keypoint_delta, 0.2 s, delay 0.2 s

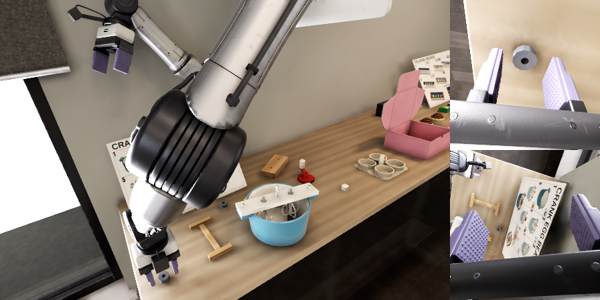R -318 61 699, -28 87 -41, -82 0 57, 94. L -213 520 420, -3 100 5, 88 0 48, 48. Base. Camera 555, -5 44 90, 99 11 0

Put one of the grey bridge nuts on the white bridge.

R500500500 L496520509471500469541500507 B500500500
